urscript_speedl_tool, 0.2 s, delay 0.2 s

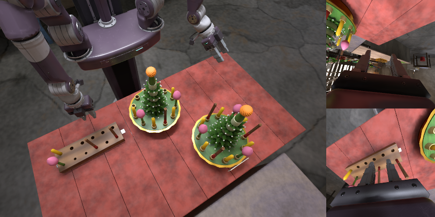R -338 689 326, 2 100 -2, 97 -1 24, 34. L 279 592 598, 64 68 -35, 48 -1 88, 56. Base. Camera 1662, 0 89 47, 100 0 0

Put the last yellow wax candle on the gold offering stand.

speedl(in_tool([-0.086, -0.208, 0.048, 0.01, 0.02, -0.11]), a=5) # right
rq_move(164) # right
speedl(in_tool([0.000, 0.000, 0.000, 0.00, 0.00, 0.00]), a=5) # left
rq_move(103) # left
set_base([0.000, 0.000, 0.00])
